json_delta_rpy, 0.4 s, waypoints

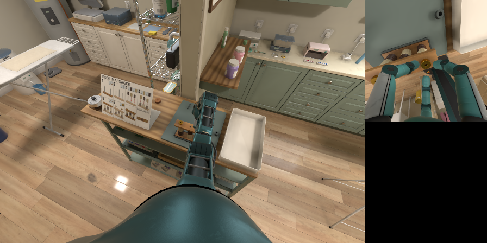R 619 -36 183, -16 -9 -98, -87 -47 18, 35, tips 0 -26 153, 23 13 152, -23 13 152. Base. Camera 104 10 888, 60 7 -79, 12 -99 0

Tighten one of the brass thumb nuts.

{"arm": {"position": {"x": -1.3, "y": -2.2, "z": -0.5}, "rotation": {"roll": 4.8, "pitch": -8.5, "yaw": 45.5}, "thumb": {"thumb_x": 0.0, "thumb_y": -0.6, "thumb_z": 0.1}, "index": {"index_x": 0.3, "index_y": 0.4, "index_z": 0.0}, "middle": {"middle_x": 0.2, "middle_y": 0.3, "middle_z": -0.2}}, "base": {"forward": -0.9, "left": 0.0, "turn_left": 0.0}}
